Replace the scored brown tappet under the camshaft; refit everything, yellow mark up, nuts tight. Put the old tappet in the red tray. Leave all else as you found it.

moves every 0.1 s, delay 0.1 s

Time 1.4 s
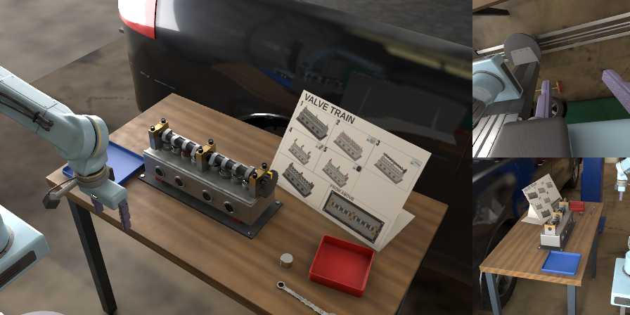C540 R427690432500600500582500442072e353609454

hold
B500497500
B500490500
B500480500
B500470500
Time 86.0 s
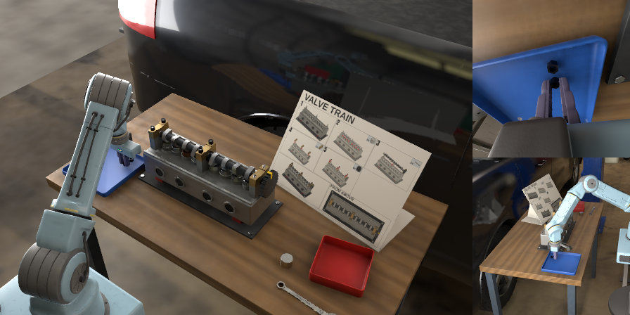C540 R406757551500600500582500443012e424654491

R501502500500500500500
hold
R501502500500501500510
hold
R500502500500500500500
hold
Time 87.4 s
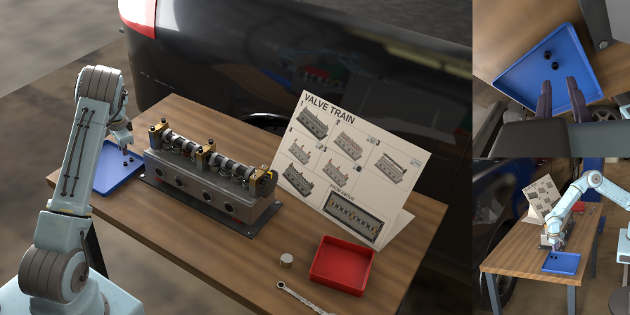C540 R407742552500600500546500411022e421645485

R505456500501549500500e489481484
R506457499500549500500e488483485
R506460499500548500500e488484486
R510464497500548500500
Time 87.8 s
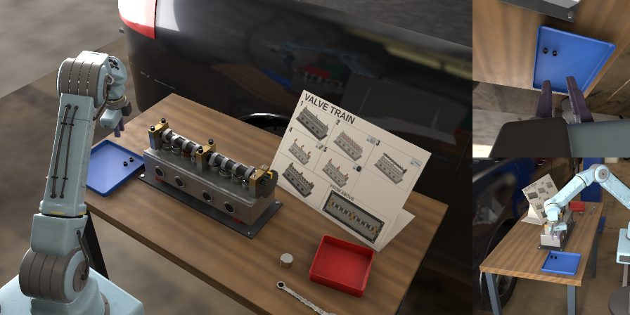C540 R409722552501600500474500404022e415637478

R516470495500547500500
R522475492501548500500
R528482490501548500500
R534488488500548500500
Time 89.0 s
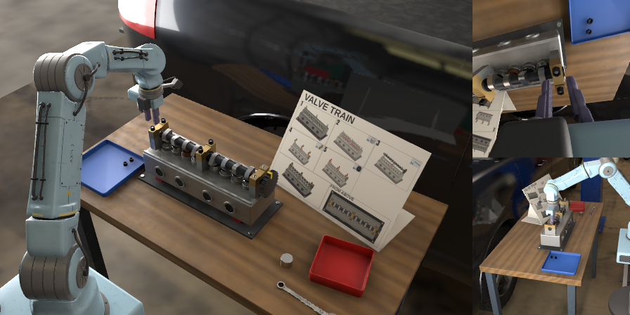C540 R439710541500600500419500558022e410629471

hold
hold
hold
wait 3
R498500498
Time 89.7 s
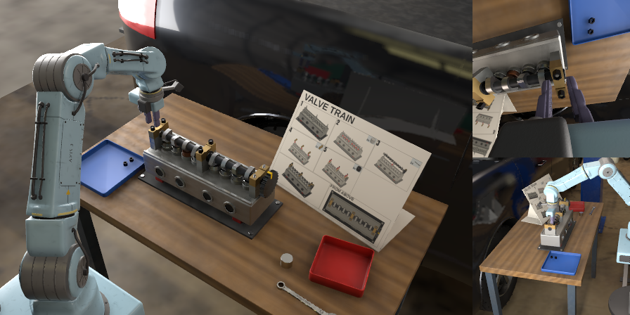C540 R439711541500600500419500558022e409629472

R496501497e493499499
R497506497e490502503
R499512499500499500500e490505506
R499509501e492505506
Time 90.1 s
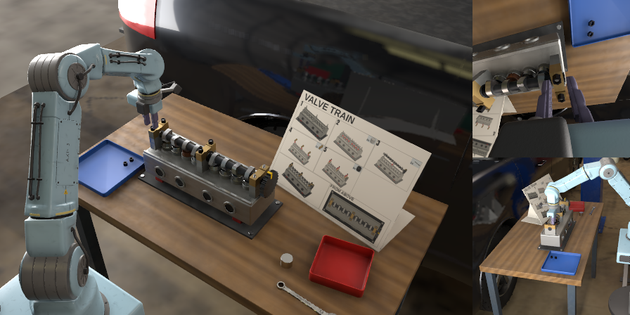C540 R438714540500600500418500558022e406630473

R498503502e494503504
hold
hold
hold
R499500500500500500478
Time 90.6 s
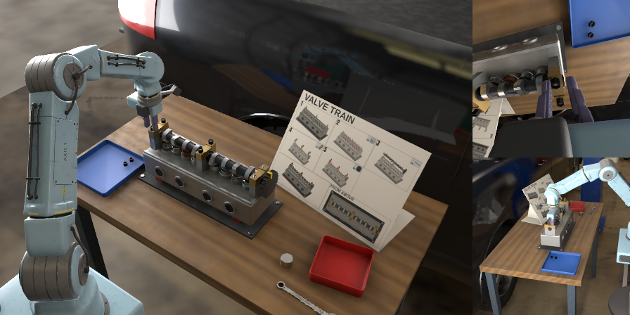C540 R437715541500600500418500558022e404631474

hold
hold
hold
hold
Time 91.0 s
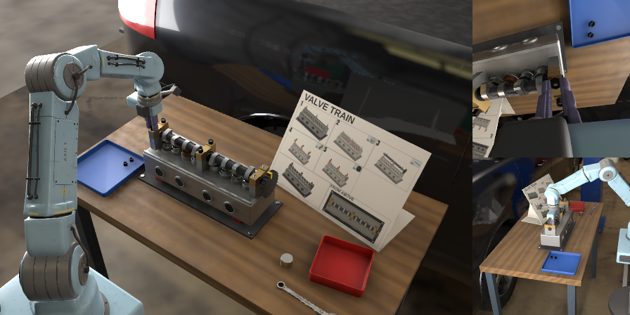C540 R437715541500600500418500558012e404631474

R500500500
R500500500500487500500
R501500502500465500500
R501500502500449500500
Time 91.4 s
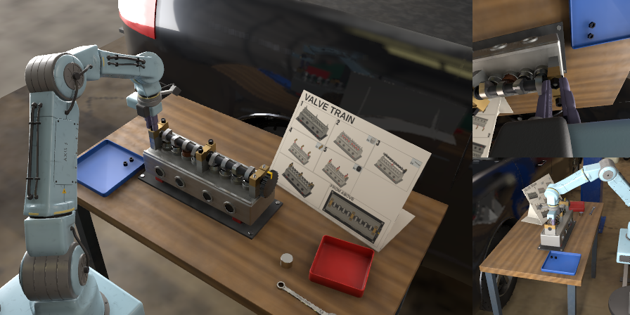C540 R437715541500600500414500551012e405631473

R500500503499443500500
R500500503499443500500
R499500503499443500500
R498500503500443500500
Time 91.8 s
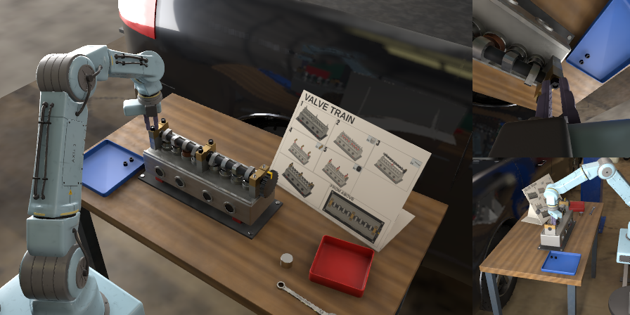C540 R437715542500600500407500463012e413630472

R498500502500444500500
R497500502499444500500
R497500501499444500500
R497500501499443500500
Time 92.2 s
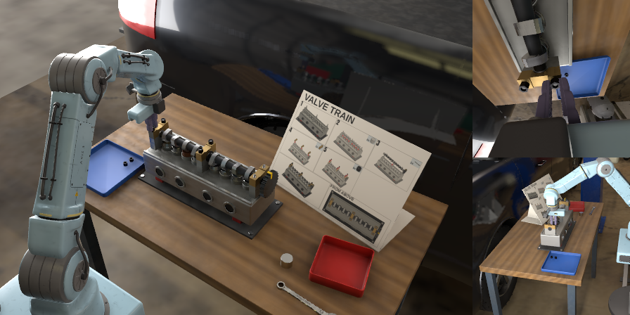C540 R437715543500600500456500410012e418630471

R497499500500443500500
R497499499500443500500
R497499499500444500500e516501496
R497499499499445500500
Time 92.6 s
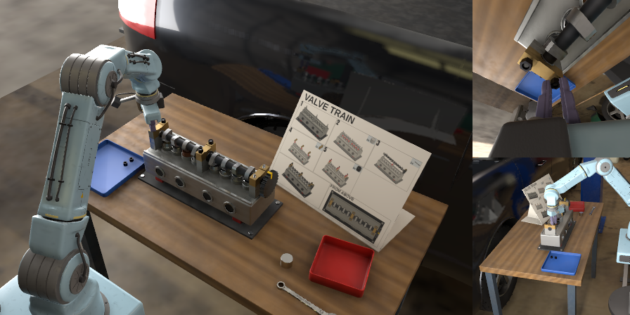C540 R435714543500600500540500408012e424630469

R498499498499443500500
R498499497500443500500
R499499497500445500500
R500499497500446500500
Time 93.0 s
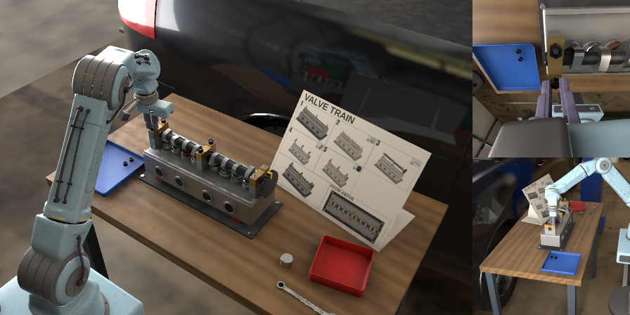C540 R435714542500600500595500469012e430630467

R500499497500447500500
R501499497500446500500
R501499498500445500500
R502499498500446500500e517505497
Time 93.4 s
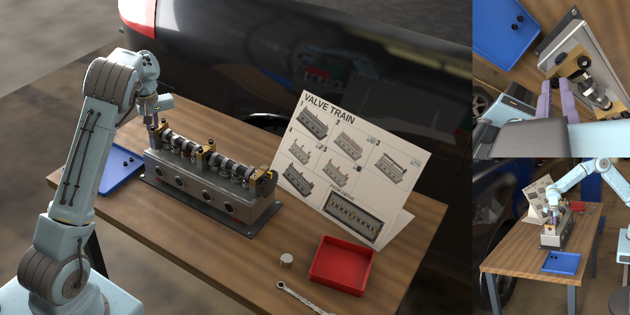C540 R435714541500600500582500557012e437631465

R502499498500447500500
R502499499500446500500
R502499500499447500500
R502499500499451500500
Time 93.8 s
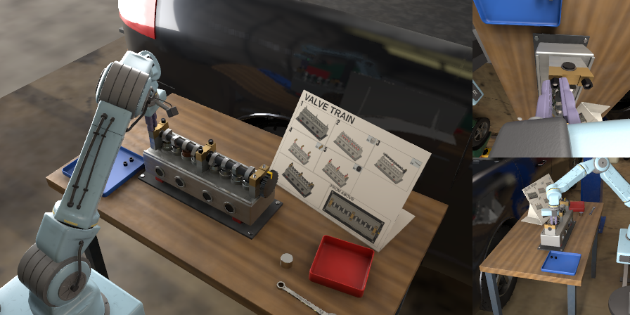C540 R436714540500600500525500597012e442633464

R501499500500468500500
R500499500500488500500
hold
hold
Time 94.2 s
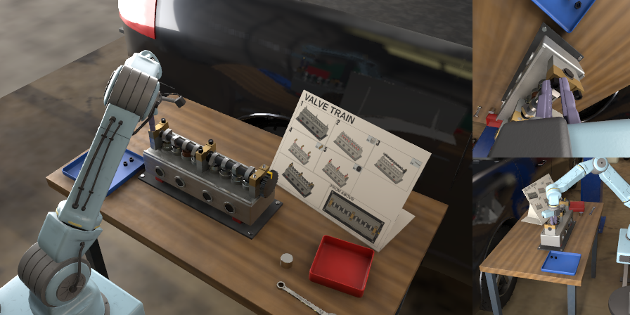C540 R436714540500600500477500597012e445635464

R500499500500500500510
R500499500500500500509
hold
hold
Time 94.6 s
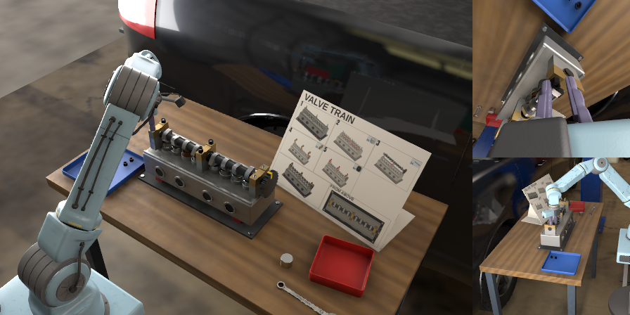C540 R436714540500600500477500597021e445634464

R500500500500503500500
R500501498500508500500
R499501497500520500500
R497500497501537500500
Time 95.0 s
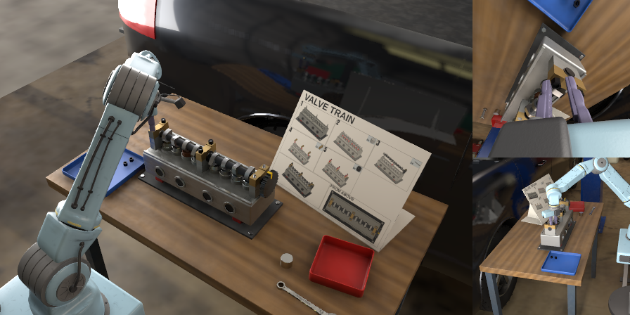C540 R436714539500600500486501599021e445634464

R495499500501548500500e489494500
R495500501500551500500e489496503
R496501503500553500500
R496500503501553500500
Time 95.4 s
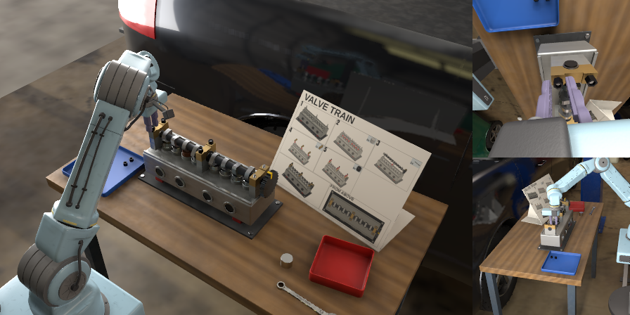C540 R435714539500600500555500584021e441632464

R497499503501552500500
R498500504500555500500
R499500506500555500500
R500500506500555500500
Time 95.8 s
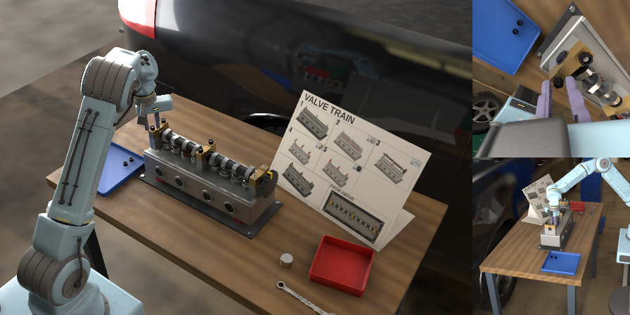C540 R433714541500600500598500518021e434630466

R501500505500555500500
R501500504500555500500
R502500504500556500500
R504500503500555500500
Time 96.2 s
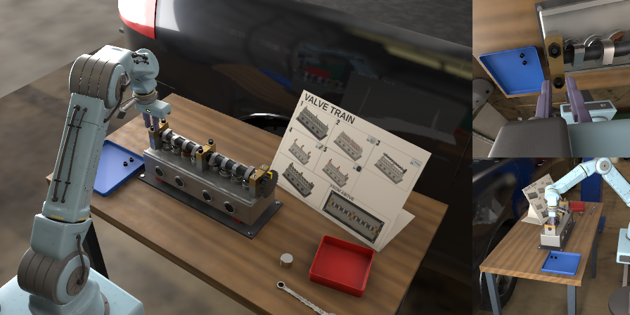C540 R434714543500600500580500439021e427630468

R505500503500555500500e491501504
R505500502500556500500e491501504
R505501501500556500500e489501503
R504501500501555500500
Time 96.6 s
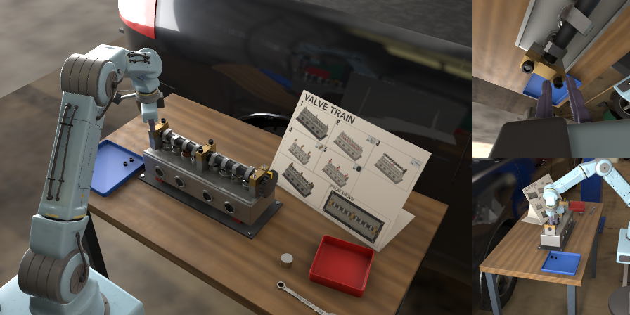C540 R436714544500600500507500400021e423630470

R505500499501555500500
R504499497500555500500
R503500497500555500500
R503500496500555500500
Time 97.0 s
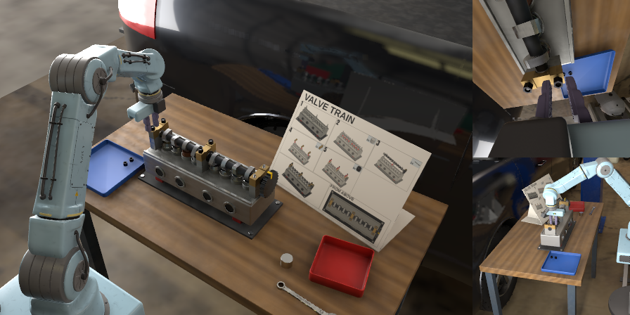C540 R438714544500600500431500428021e417630472

R503500495500555500500
R502500495501556500500
R500500496501552500500
R498500497500536500500
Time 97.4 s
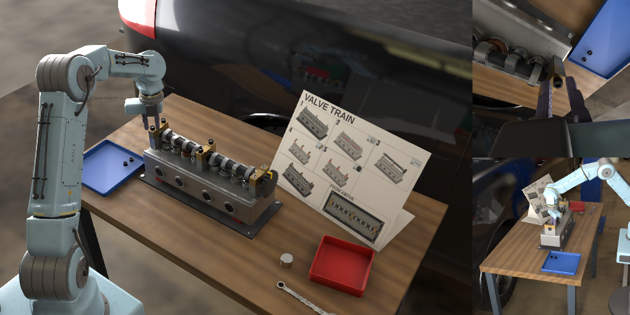C540 R439714542500600500400500503021e410630473

R496500499500519500500
R497500500500508500500
R499500500500502500500
hold
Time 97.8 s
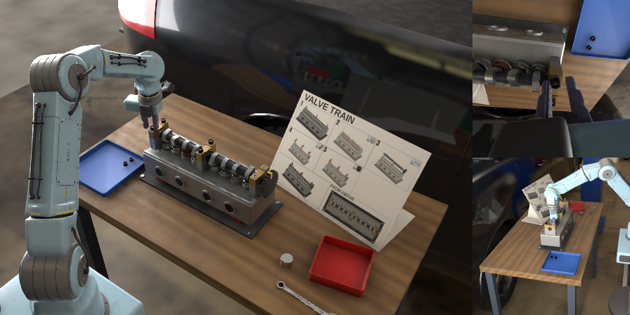C540 R438714541500600500404500529021e406631473

hold
R499500500500500500479
hold
hold
hold
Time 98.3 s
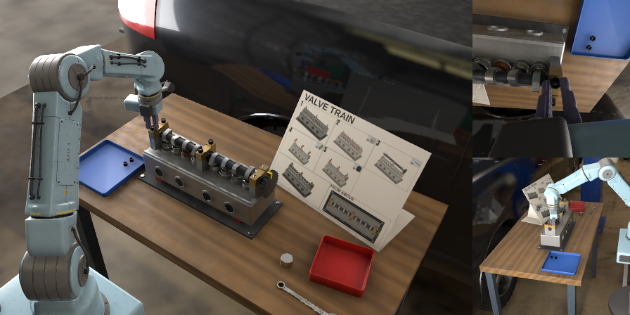C540 R438714541500600500404500529013e406631473

hold
hold
R500500501500494500500
R500500502500473500500
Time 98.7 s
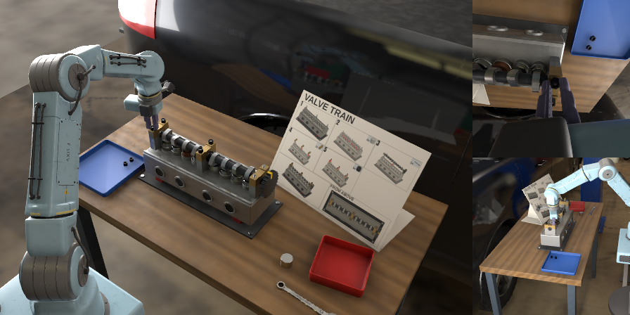C540 R438714541500600500404500529012e406631473

R500500503500452500500e518497496
R499500503500443500500
R499500503500442500500
R498500503499443500500
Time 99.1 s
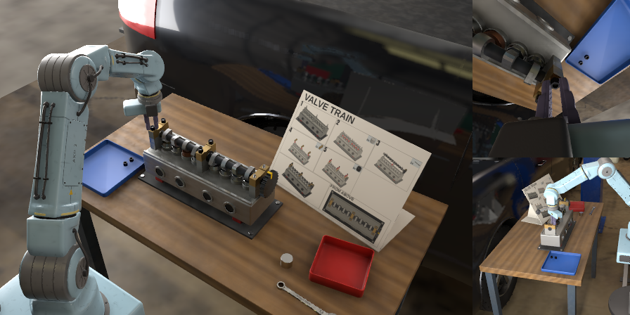C540 R437714542500600500408500460012e414630471

R498500503499442500500
R497500502499442500500
R497500501500442500500
R497500501500442500500
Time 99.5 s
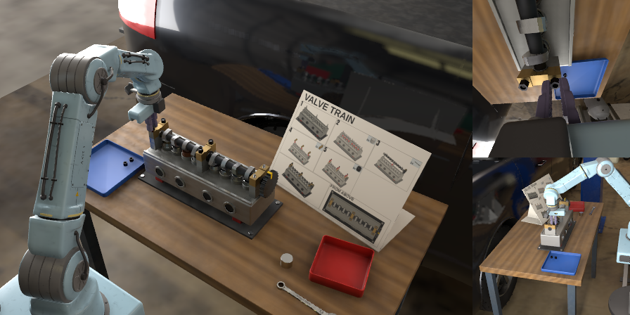C540 R437714543500600500461500408012e418630471

R497500501499443500500
R497500500499444500500
R497500499500445500500
R498500499500445500500
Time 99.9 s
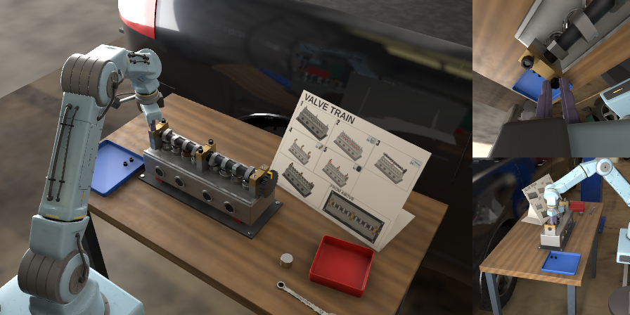C540 R435714543500600500554500416012e425630469

R498500498500444500500e516502496
R499500498500445500500
R499500498500445500500
R500500498500446500500
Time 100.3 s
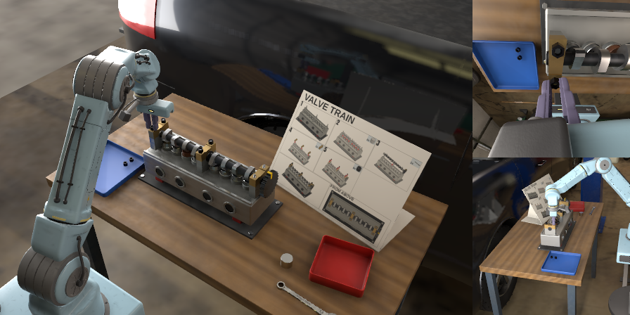C540 R435714542500600500597500474012e430630467

R500500498500445500500
R501500498500446500500
R501500499499447500500
R501500499499447500500
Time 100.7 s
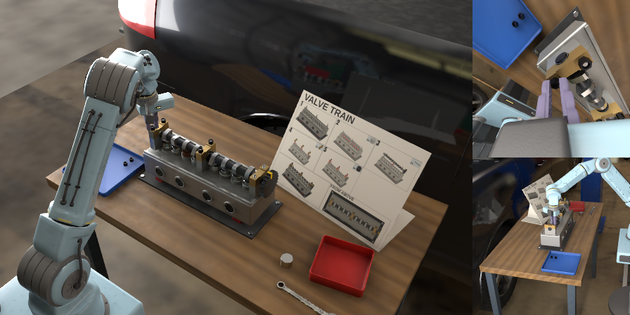C540 R435714541500600500579500561012e438632465

R502500499500447500500e517505497
R502500500500447500500
R502500500500448500500
R502500501500453501500
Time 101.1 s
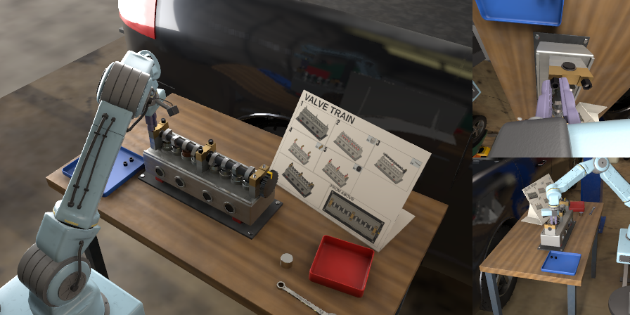C540 R436714540501600500522500598012e443633464

R501500501500472501500
R500500501500490500500
hold
hold
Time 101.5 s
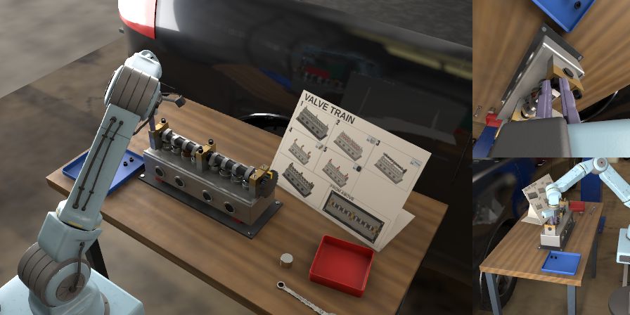C540 R437714540501600500477500597012e446635464

R499500500500501500510
R499500500500501500509
hold
hold
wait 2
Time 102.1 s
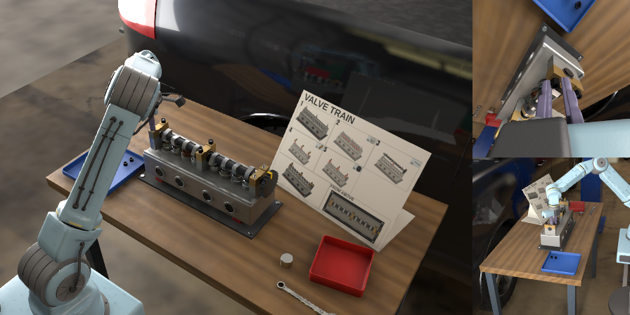C540 R437714540501600500477500597021e446634464

R499500500500502500500
R499500499500507500500
R499500497500516501500
R499500497500532501500
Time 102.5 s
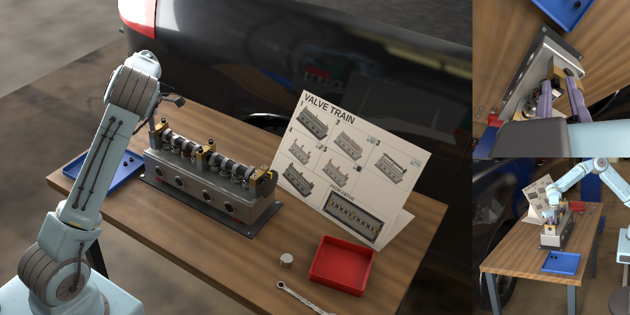C540 R436714540501600500480500598021e445634464

R497500499500546500500
R495500501501552499500
R495500502501553499500
R496499503500553500500e488498503
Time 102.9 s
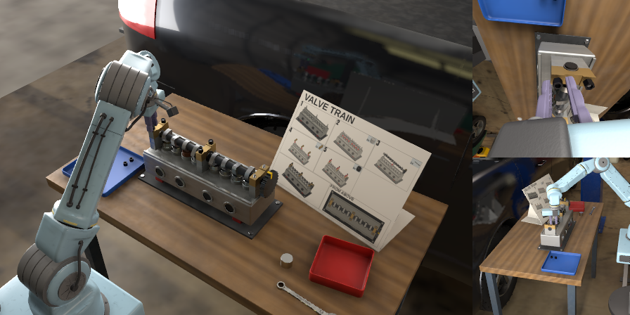C540 R435714539500600500540500592021e440632464

R497500504500553501500
R498501504500554500500
R498500504500554500500
R499500505500555500500
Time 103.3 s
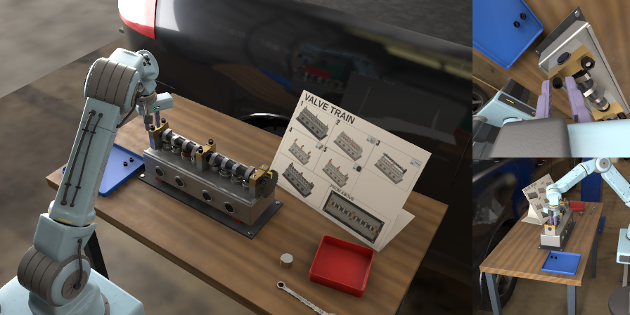C540 R433714541500600500597500524021e433631466

R501500505500555500500
R501500505501556500500
R502500505501556500500
R503500504500556500500
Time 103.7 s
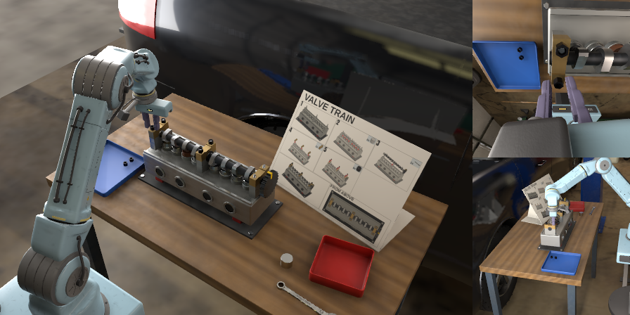C540 R434714543500600500589500454021e428630468

R504500503499555500500
R505500502500555500500
R505500501500555500500
R505500500500555500500e491500503
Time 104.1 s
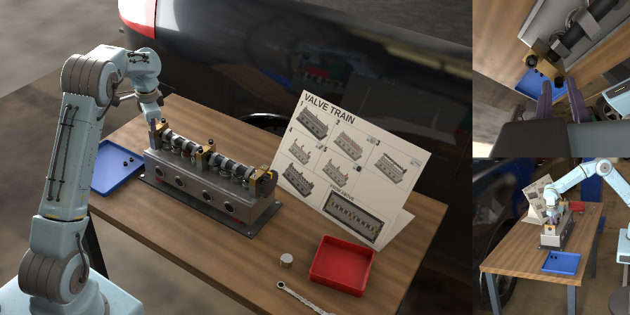C540 R435714544500600500524500403021e422631470

R505501499500556500500e491500502
R505500498501555500500e489499502
R503500497501555500500
R503500496500555500500
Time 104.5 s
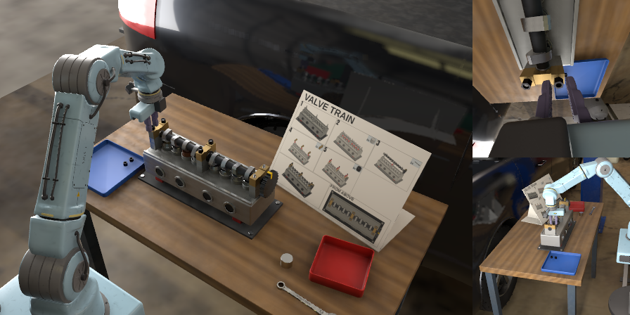C540 R437714544500600500444500417021e418630472

R503500496500555500500
R502500496500555500500
R500500495501554500500
R498500496501541500500
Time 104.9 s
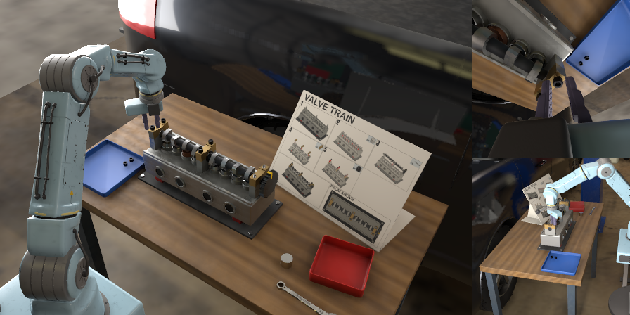C540 R439714542500600500401500486021e411630473

R496500498500524500500
R497500500500511500500
hold
hold
